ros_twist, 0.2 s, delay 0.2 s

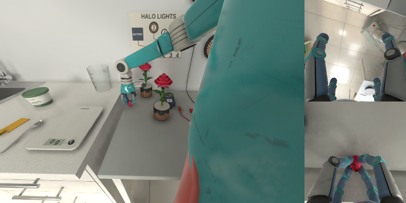R 493 -442 880, 0 -1 -100, 23 97 -1, 17, tips 0 -15 123, 16 0 123, 0 16 123, -15 0 123. L 412 214 1366, 0 0 -100, 0 -100 0, 126, tips 0 73 123, 73 0 123, 0 -73 123, -73 0 123. Base. Head -59 34. Camera 121 -76 1227, 42 -71 -57, -86 -51 0

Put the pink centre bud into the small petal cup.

right_twist: {linear: {x: 0.000, y: -0.003, z: 0.011}, angular: {x: 0.00, y: 0.00, z: 0.00}}
right_gripper: {position: 0.000}
right_thumb: {thumb_x: 0.000, thumb_y: 0.033, thumb_z: -0.007}
right_index: {index_x: -0.015, index_y: 0.000, index_z: -0.016}
right_middle: {middle_x: 0.000, middle_y: -0.042, middle_z: -0.016}
right_ring: {ring_x: 0.038, ring_y: 0.000, ring_z: -0.016}
left_twist: {linear: {x: 0.000, y: 0.000, z: 0.000}, angular: {x: 0.00, y: 0.00, z: 0.00}}
left_gripper: {position: 0.126}
left_thumb: {thumb_x: 0.000, thumb_y: 0.000, thumb_z: 0.000}
left_index: {index_x: 0.000, index_y: 0.000, index_z: 0.000}
left_middle: {middle_x: 0.000, middle_y: 0.000, middle_z: 0.000}
left_ring: {ring_x: 0.000, ring_y: 0.000, ring_z: 0.000}
cmd_vel: {linear: {x: 0.000, y: 0.000}, angular: {z: 0.00}}
head: {pan: 0.00, tilt: 0.00}
